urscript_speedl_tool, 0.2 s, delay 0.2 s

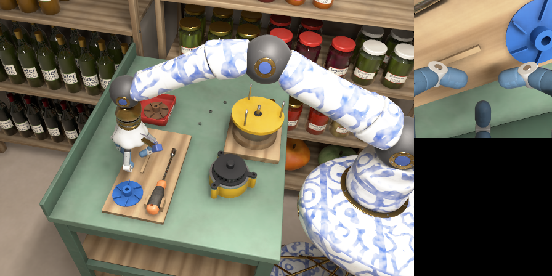R -181 811 664, -5 100 3, -90 -3 -43, 36, tips 0 -26 133, 23 13 133, -22 13 133. Base. Camera 879, 2 73 68, 100 -3 0

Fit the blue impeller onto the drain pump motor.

speedl(in_tool([0.106, 0.062, -0.002, 0.03, 0.10, 0.00]), a=5)
rq_move(190)
set_thumb([0.000, 0.000, 0.000])
set_index([0.000, 0.000, 0.000])
set_middle([0.000, 0.000, 0.000])
set_base([0.000, 0.000, 0.00])
